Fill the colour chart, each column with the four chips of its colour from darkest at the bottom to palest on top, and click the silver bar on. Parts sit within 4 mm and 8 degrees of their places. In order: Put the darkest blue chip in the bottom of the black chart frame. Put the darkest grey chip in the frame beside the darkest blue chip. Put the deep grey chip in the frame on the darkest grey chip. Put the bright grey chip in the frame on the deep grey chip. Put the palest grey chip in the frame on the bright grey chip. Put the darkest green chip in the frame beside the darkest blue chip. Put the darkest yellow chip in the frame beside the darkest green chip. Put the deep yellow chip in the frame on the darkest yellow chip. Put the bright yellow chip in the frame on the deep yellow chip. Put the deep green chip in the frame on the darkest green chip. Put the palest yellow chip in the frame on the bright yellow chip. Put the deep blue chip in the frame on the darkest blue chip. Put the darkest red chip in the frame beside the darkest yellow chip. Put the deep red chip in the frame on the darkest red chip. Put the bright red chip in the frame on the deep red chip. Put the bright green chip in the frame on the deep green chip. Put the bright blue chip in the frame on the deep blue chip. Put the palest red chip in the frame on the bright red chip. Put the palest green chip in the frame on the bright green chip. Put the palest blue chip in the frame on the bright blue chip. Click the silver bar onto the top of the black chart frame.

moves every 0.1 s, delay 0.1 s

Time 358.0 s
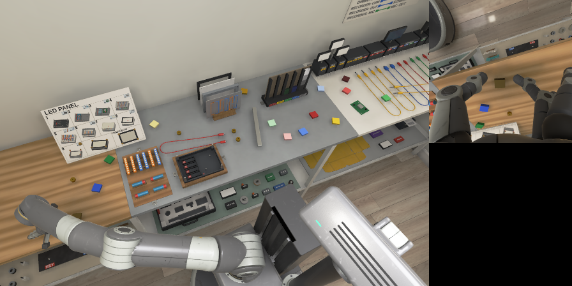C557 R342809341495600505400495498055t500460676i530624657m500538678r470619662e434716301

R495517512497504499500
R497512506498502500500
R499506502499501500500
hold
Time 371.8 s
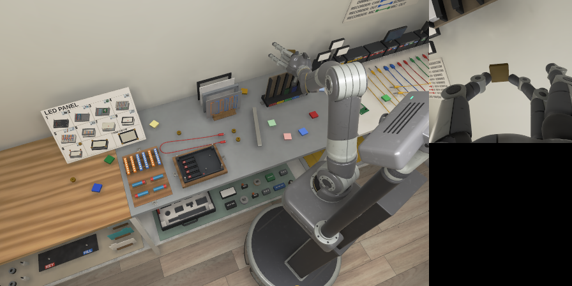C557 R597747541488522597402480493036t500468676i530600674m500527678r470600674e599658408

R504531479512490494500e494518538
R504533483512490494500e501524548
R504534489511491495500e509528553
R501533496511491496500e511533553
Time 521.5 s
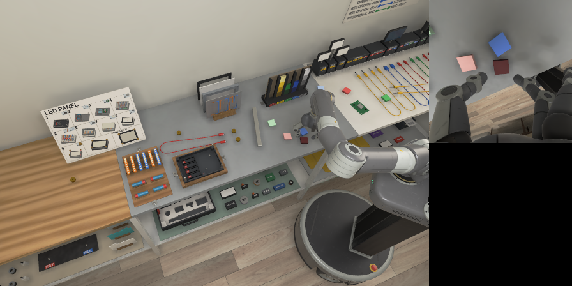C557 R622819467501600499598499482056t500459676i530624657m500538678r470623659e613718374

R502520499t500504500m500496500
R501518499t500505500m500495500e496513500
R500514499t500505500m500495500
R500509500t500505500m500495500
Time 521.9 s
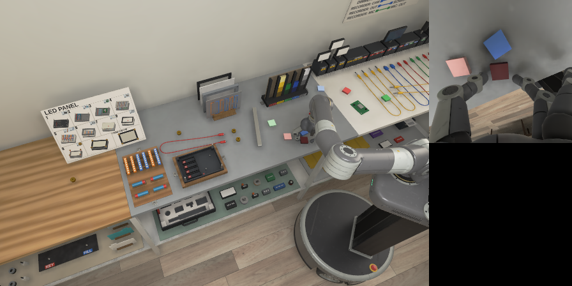C557 R623826467501600499598499482050t500462676i530624657m500535678r470623659e612723375

R500505501501500500500t500505500m500495500
R501503500t500505500m500495500
Rt500505500m500495500
Rt500505500m500495500
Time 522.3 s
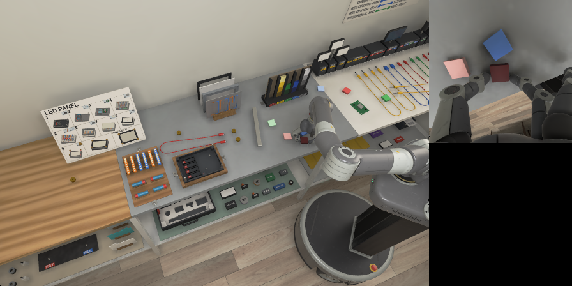C557 R622828467500600501598500482041t500465676i530624657m500530678r470623659e611725375

Rt500506500m500495500
Rt500502500m500499500
Rt500503499i500499501m500496499r500501499
Rt500506498i500493506m500492498r500497502
Rr500494505
R501502500i500492506r500493505
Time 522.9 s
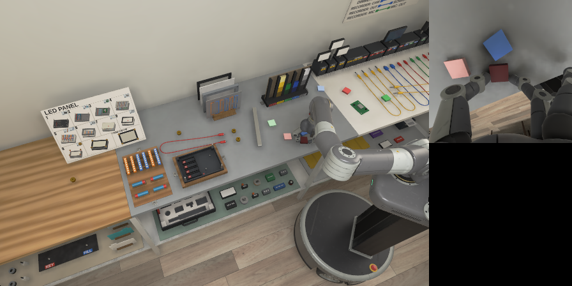C557 R622828467500600501598500482037t500467676i530623658m500527678r470621660e611725375

R501497500t500505499i500492506m500495499r500496503
R501490500499501501500i500492506
R501479500499501505500t500504499i500492505r500503498
R501471500499501509500i500494504r500504497
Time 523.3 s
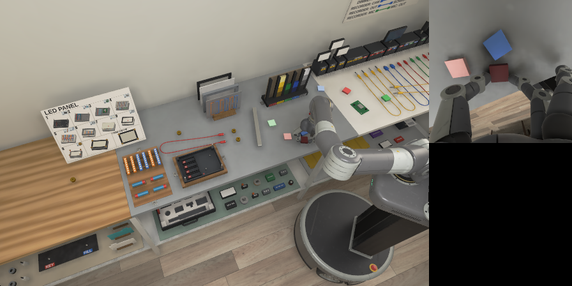C557 R623826467499600500598501481036t500468676i530613666m500527678r470610669e612723375

R501466501498502513500r500505496e510466510
R501463502497503516500i500499500m500495499e513462517
R500461503495503517500i500501499e517457522
R500460504494504517500e520456525
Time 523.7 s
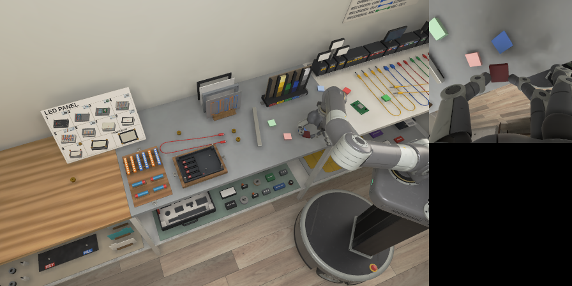C557 R622811467481598498596518478036t500468676i530607670m500527678r470611668e616708379

R499460505494505517500i500502499r500505496e523457526
R499460505493505517500e526458527
R498461505492506517500t500503499i500501499e529461526
R497462507492507516500
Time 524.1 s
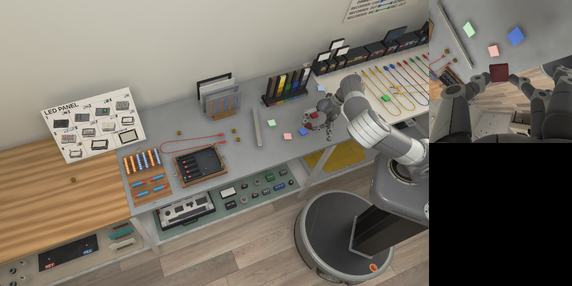C557 R621794469456589491586540469036t500468676i530609668m500527678r470611668e626689389

R495464508492508515500
R494465508491509515500
R494467509491509514500
R494468510492510514500
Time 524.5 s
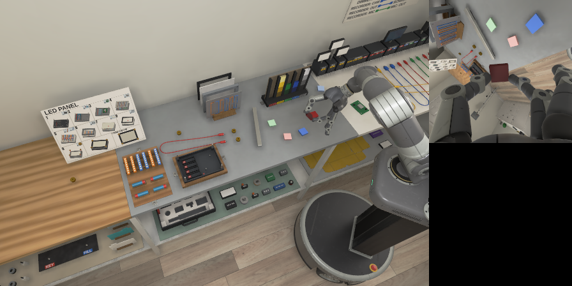C557 R619777472435575488570553453036t500468676i530609668m500527678r470611668e640675398

R492470511492511513500e525483509
R491473512492512513500e522486508
R490476514493512512500e520488507
R490478516493513512500e518490506
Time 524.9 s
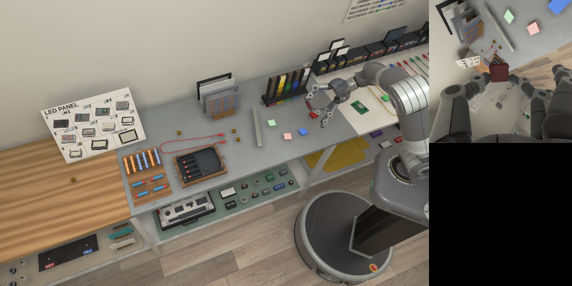C557 R615763477420559492549558435036t500468676i530609668m500527678r470611668e652667403

R488482517493513512500
R487486519493514512500
R487490521494514511500
R487494522494514510500
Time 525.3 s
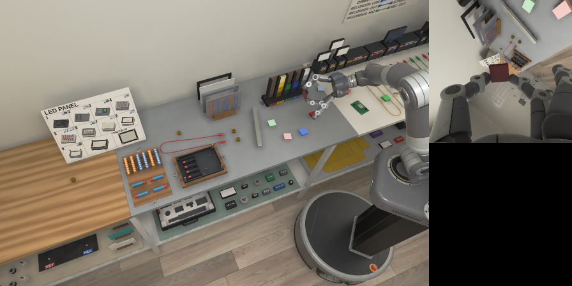C557 R609755485410544504524557421036t500468676i530609668m500527678r470611668e658663406

R487499522494515510500
R487502521495516511500
R489505520495516510500
R489507520495516510500e486509506
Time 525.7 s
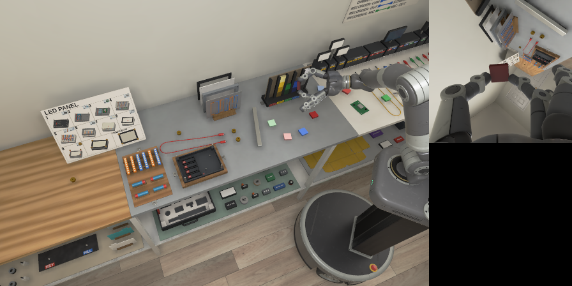C557 R603753495407530521497551414036t500468676i530609668m500527678r470611668e657664410

R489508520496516510500e483511505
R489509519496516510500
R490510518496516510500
R491511518496516509500
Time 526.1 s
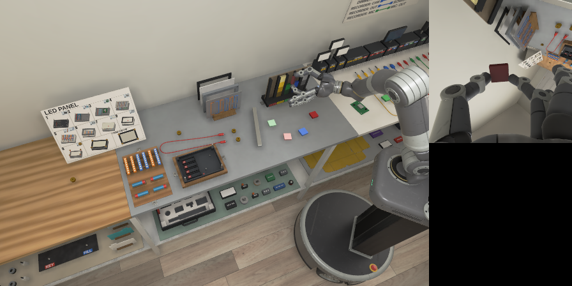C557 R598756504410518541470541414036t500468676i530609668m500527678r470611668e651668412

R490512517497516509500
R490512517497517509500
R491512517497517509500
R491512517498516509500
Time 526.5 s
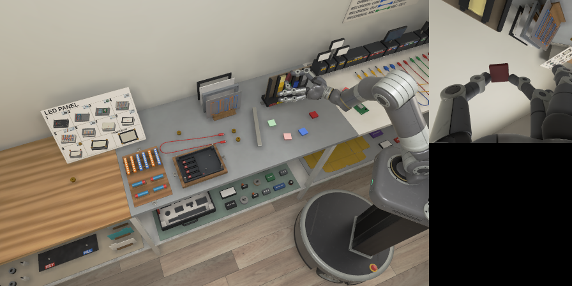C557 R594760513421509561444530423036t500468676i530609668m500527678r470611668e644674413

R491512516498516509500
R491512516498517510500
R490512515498517510500
R490512515498517509500
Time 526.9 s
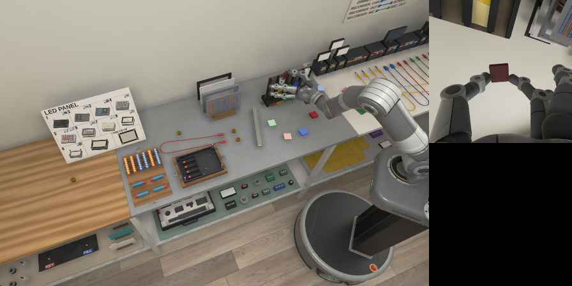C557 R591765521437501578423517438036t500468676i530609668m500527678r470611668e634682412

R492512515499515508500
R493511513499513507500
R493509511500510505500
R494507509500508504500
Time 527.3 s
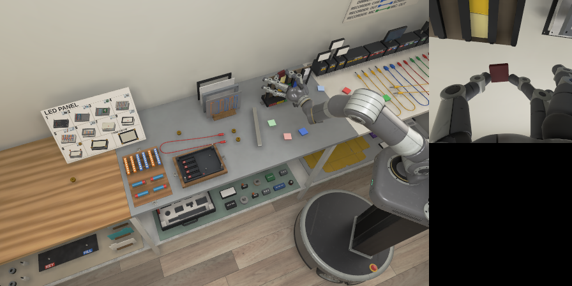C557 R588770528456496590410505457036t500468676i530609668m500527678r470611668e626691410

R496505506500505502500
R498503503500502501500
hold
hold
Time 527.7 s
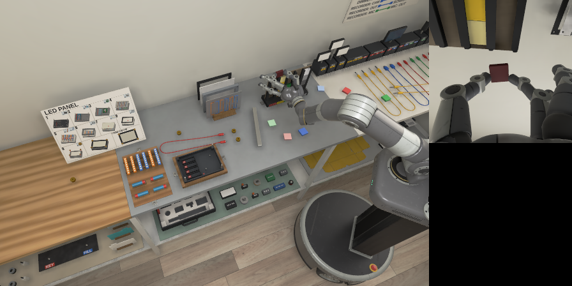C557 R586772531464494593407501464036t500468676i530609668m500527678r470611668e623696410

hold
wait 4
R497504504
R494509507
R494512509499499500500
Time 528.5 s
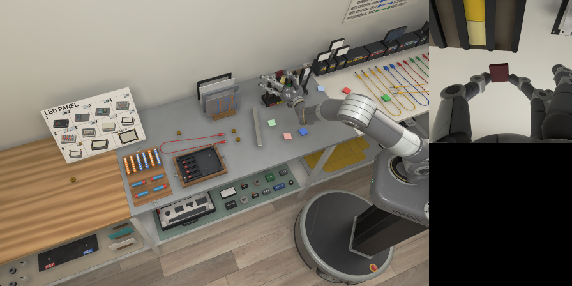C557 R586772532464494593407501464036t500468676i530609668m500527678r470611668e622697410

R495511508
R497508504500499500500
R498506501
R499503500499500501500
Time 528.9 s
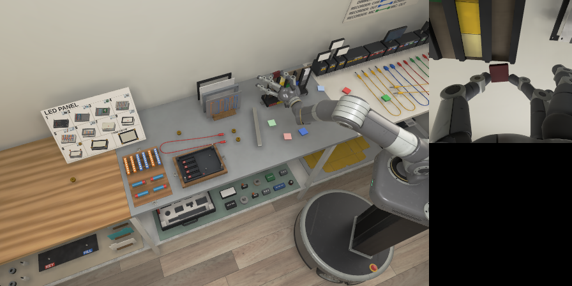C557 R583777535463495593407501463036t500468676i530609668m500527678r470611668e620701413

R500501500499500502500
R501501500497499507500
R502502501495499511500
R501501503497499508500
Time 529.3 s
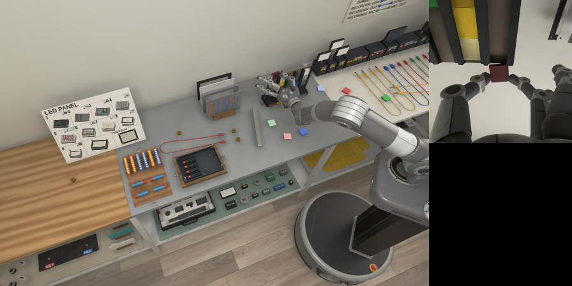C557 R583778535463495593408495462036t500468676i530609668m500527678r470611668e620702414

R500501503499500503500
R500502502499500500500
R500503501
R500502500499500500500
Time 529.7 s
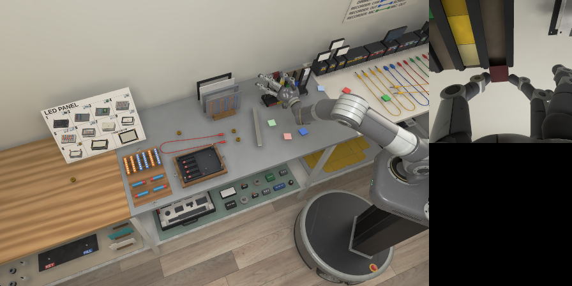C557 R583779536463496593408487462036t500468676i530609668m500527678r470611668e621702415

hold
hold
hold
hold
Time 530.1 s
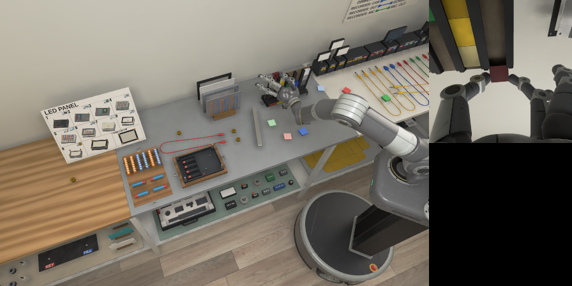C557 R583779536463496593408487462036t500468676i530609668m500527678r470611668e621702415

R500501500
R500503500t500502500i500501500m500496499r500504497
Rt500501500i500501500m500499500r500502499
R500501500t500499500i500499500m500501500r500501500
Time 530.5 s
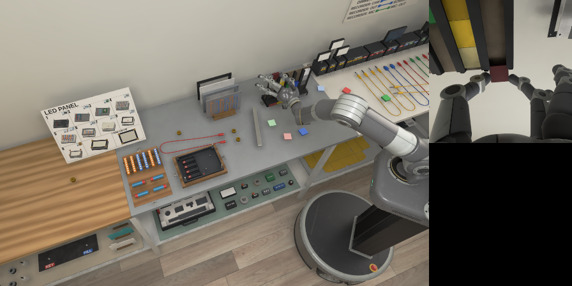C557 R583780536462496593408487462037t500467676i530610668m500527678r470612668e620702415

Rt500498500i500499500m500502500
R501500499t500497500m500504500r500499501
R504497492499498498500t500495500m500505500
R507492484498495496500t500493500i500508495m500510500r500506495
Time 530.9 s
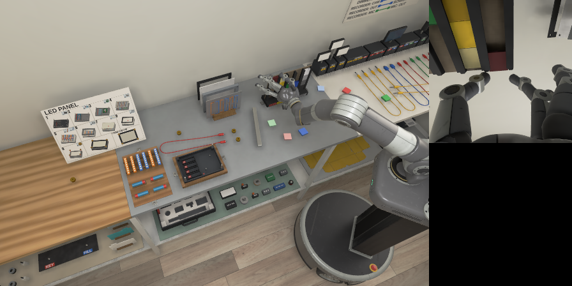C557 R583780535462497592408487462042t500465676i530609668m500530678r470611668e620702415

R510487480498492494500t500495500i500511493r500509493
R511486480497490491500i500512492r500509493
R512487479496488489500i500508494r500508493
R513486479496486489500r500505495
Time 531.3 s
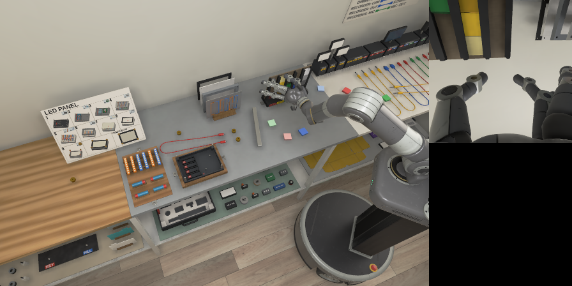C557 R587775527451505587413496451056t500460676i530622660m500539679r470620661e627691412

R514485479496486489500i500502498
R515485480496486488500r500505496
R516484479496486488500i500503497r500505496
R517484480496486488500
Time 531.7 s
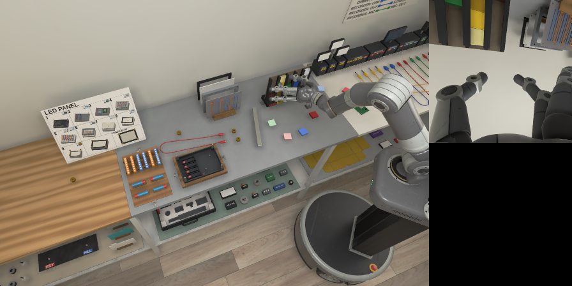C557 R593769517436520574425507434056t500460676i530622659m500539679r470620661e641675411

R518484482496486487500r500503497
R520484483497486487500i500504496
R522485485497487488500
R523486487497488488500
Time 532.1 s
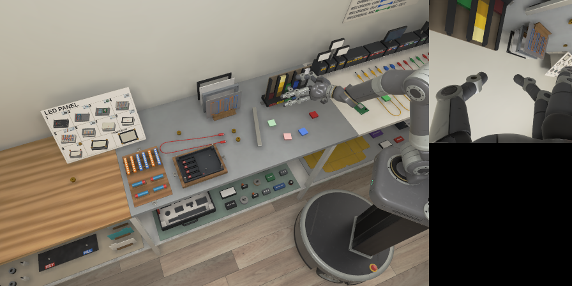C557 R602763508427535559443516420056t500460676i530622659m500539679r470624657e663661409

R523488490497489488500
R524491494497490488500
R525493497497490488500
R526497499497490488500
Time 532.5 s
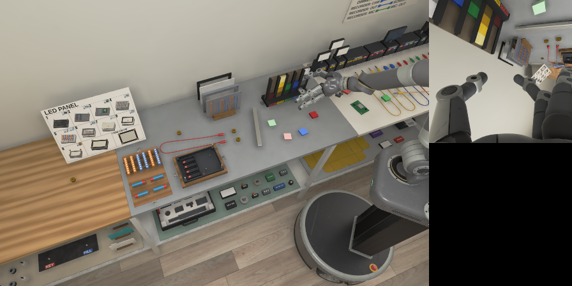C557 R612759504426550546460522411056t500460676i530622659m500539679r470624657e684654407

R528501502498490487500
R529509505498490486500
R529515508497490485500e481504507
R526522510497490484500
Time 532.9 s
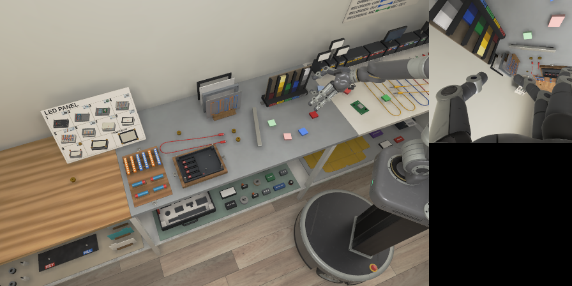C557 R625761504432565533479525406056t500460676i530622659m500539679r470624657e691653407

R522527510497490483500
R519531509497491483500
R516533508497492484500
R513535508497493483500
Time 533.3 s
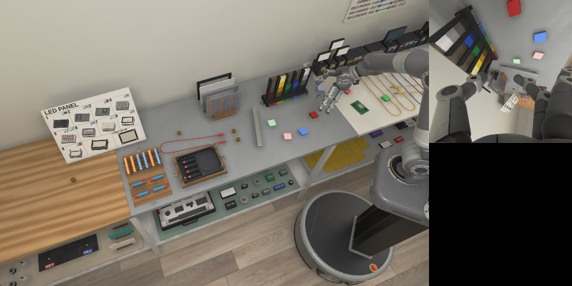C557 R634774508446581520499524403056t500460676i530622659m500539679r470624657e675657413

R510537507497493483500
R507538505496494483500
R506539504496494483500
R505540504496494483500
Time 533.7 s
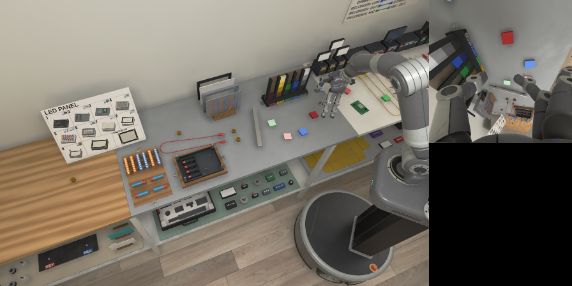C557 R639791510467594511515517403056t500460676i530622659m500539679r470624657e658667422

R503540503496495483500
R501537502496496484500
R500533502496497486500
R500527501497497490500
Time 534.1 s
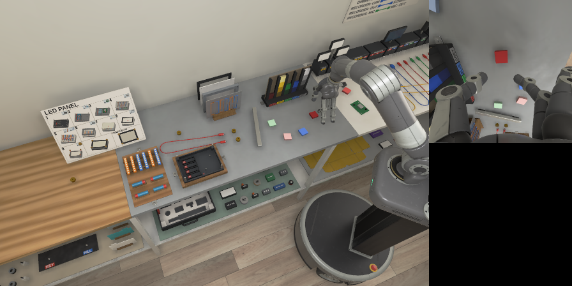C557 R641808511490599502525505403056t500460676i530622659m500539679r470624657e641681428

R499521500497498493500
R500513500498499495500
R500508500
hold
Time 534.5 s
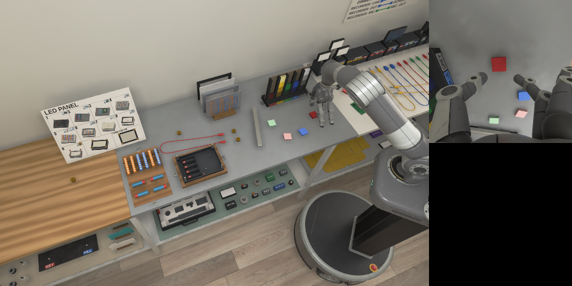C557 R641816512500600498528498404056t500460676i530622659m500539679r470624657e634691431

R500500500
hold
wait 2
R500506501500501499500
R501514502500503499500
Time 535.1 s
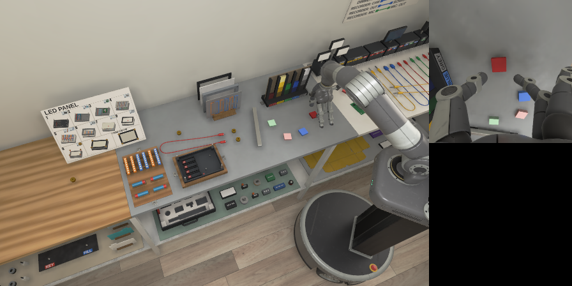C557 R641816512500600499528499404056t500460676i530622659m500539679r470624657e633692431

R501519502501504500500
R501520501501504500500t500504500i500503498m500495500
R500517500t500505500m500494500
R500514501t500505500
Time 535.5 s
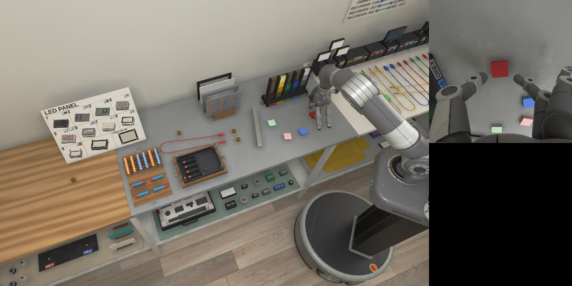C557 R641824512501600499523499403055t500460676i530623659m500538679r470624657e631696434

R500509500t500505500m500494500
R500505499t500505500m500494500
R500503499t500505500m500494500
Rt500505500m500494500
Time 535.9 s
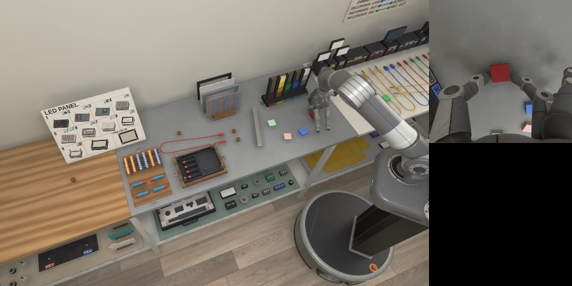C557 R641828512501600499523499403044t500465676i530624657m500532678r470624657e630699435

Rt500505500m500494500
Rt500505500m500494500
Rt500501500m500497499
Rt500504499i500496503m500493498r500497503
Rt500505498i500493506m500491497r500493506
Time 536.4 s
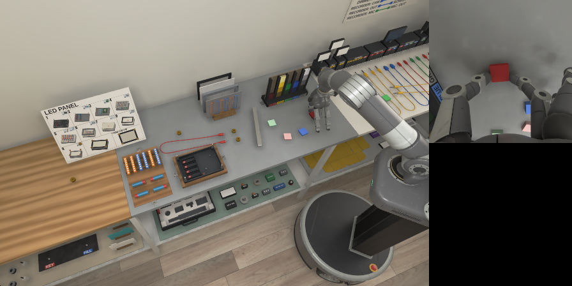C557 R641828512501600499523499403037t500468676i530624657m500529679r470624657e630699435

Ri500492506r500493506
R500502499t500505499i500492506r500492506
R500497499500500501500t500504499i500492506m500493498r500492506
R500490499500500502500i500493505m500494499r500492506
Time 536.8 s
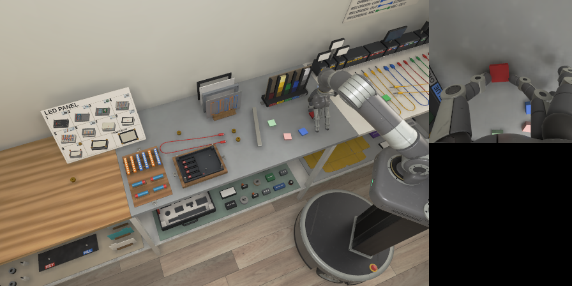C557 R641828512501600500523500403036t500468676i530616663m500527678r470617663e630699435

R500479499502501504500i500493504r500493505
R500470499504502507500i500495504r500496502
R500464498505502511500i500498502m500494499r500499500
R499460498506503514500r500499500
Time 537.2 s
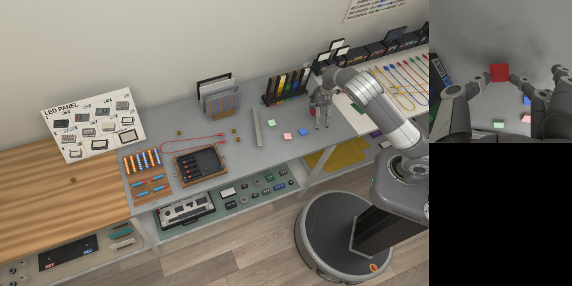C557 R641820512494600503521504402036t500468676i530608669m500528678r470609669e635691432

R498457497506504516500i500500499m500495499r500501500
R496456495506504516500e537462482
R494456495506504517500t500503499i500502499r500501499e538466481
R492457495506505517500i500502499r500501499
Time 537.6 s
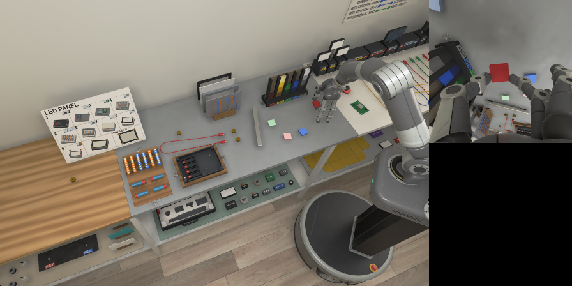C557 R639801511472595514513518402036t500468676i530607670m500528678r470610669e650673425

R490458494505505517500
R489459493504506517500r500501499
R486461492504507516500
R483463492504507516500
